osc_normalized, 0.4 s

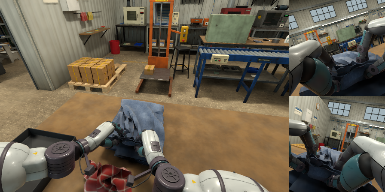R 614 118 94, 48 46 -75, 82 6 57, 7, tips 30 40 155, 31 68 156, 7 65 155. L 619 208 94, 48 -38 -79, -82 13 -56, 6, tips 17 -45 153, 29 -71 156, 3 -70 156. Base. Head 11 33. Camera 226 18 606, 82 17 -55, 20 -98 0

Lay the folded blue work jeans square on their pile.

[-0.002, 0.012, -0.001, -0.004, -0.002, 0.127, 1.00, 0.000, 0.000, 0.000, 0.000, 0.000, 0.000, 0.000, 0.000, 0.000, -0.083, 0.014, 0.002, -0.002, -0.005, 0.190, 1.00, 0.000, 0.000, 0.000, 0.000, 0.000, 0.000, 0.000, 0.000, 0.000, 0.000, 0.000, 0.000, 0.000, 0.000]
